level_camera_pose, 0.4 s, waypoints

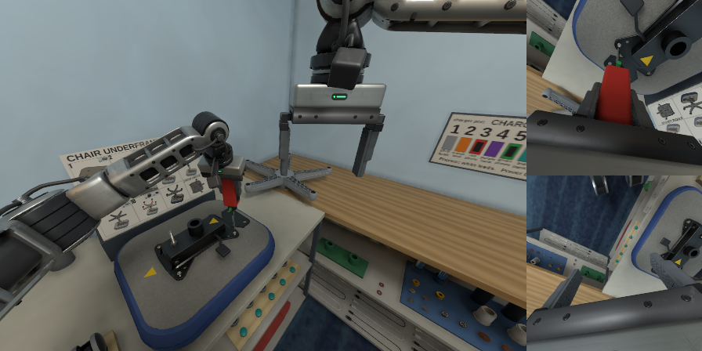R 95 119 261, 0 100 0, -100 0 3, 110. L -98 279 449, 7 94 34, -98 0 20, 42. Base. Head 2 27. Camera 550, 0 46 89, 100 0 0
R524530315500600500400500503110 L475570362507594534402500520042 B500500500 E500500

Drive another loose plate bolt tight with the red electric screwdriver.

L475572362507594534402500519032
